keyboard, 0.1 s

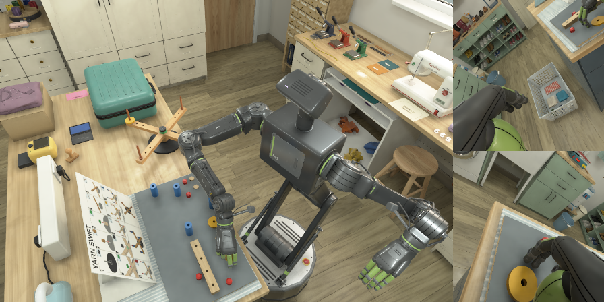R 17 1126 525, 0 100 0, 11 0 -99, 63, tips 15 8 125, 24 86 125, 6 86 125, -10 40 66, -21 39 59. L 471 944 393, 1 100 0, 86 0 52, 96, tips 15 12 123, 21 -106 124, 4 -106 125, -13 -107 122, -28 -104 102. Base. Camera 1150, 0 72 69, 100 0 0

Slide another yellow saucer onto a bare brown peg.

R> f1 x23 thumb 0 1 0 index 0 -1 0
